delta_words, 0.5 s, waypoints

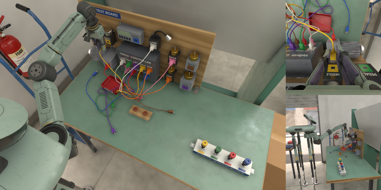R -291 768 874, 4 100 7, -89 1 45, 17. Base. Camera 1008, -5 83 56, 100 6 0

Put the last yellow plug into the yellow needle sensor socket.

R right 8 up 1 away 13 tipaway 2 tipright 1 close 17 B500500500
